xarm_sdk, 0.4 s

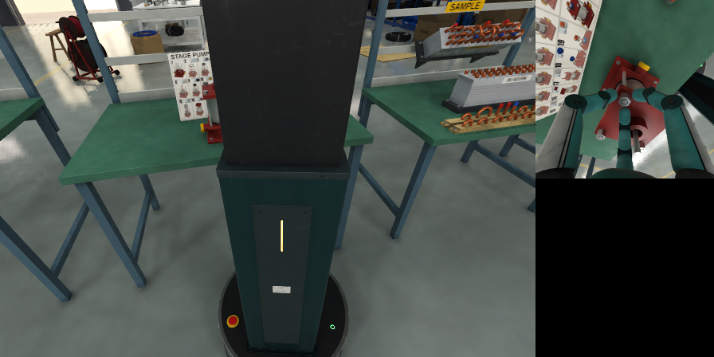R 538 229 991, -3 1 -100, -97 -24 2, 27, tips 0 -22 153, 19 11 152, -19 11 152. Base. Camera -544 -9 1328, 78 7 -62, 7 -100 -3
arm.set_servo_cartesian([537.6, 228.5, 991.1, 178.7, 1.0, -75.9])
arm.set_gripper_position(156)
arm.move_thumb(0.0, -22.0, 152.7)
arm.move_index(19.0, 11.0, 152.4)
arm.move_middle(-18.9, 10.9, 152.2)
base.move(0.0, 0.0, 0.0)

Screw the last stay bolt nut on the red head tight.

arm.set_servo_cartesian([537.4, 228.7, 990.7, 178.4, 1.0, -74.9])
arm.set_gripper_position(136)
arm.move_thumb(0.0, -19.0, 152.7)
arm.move_index(17.0, 10.0, 152.4)
arm.move_middle(-16.9, 9.9, 152.2)
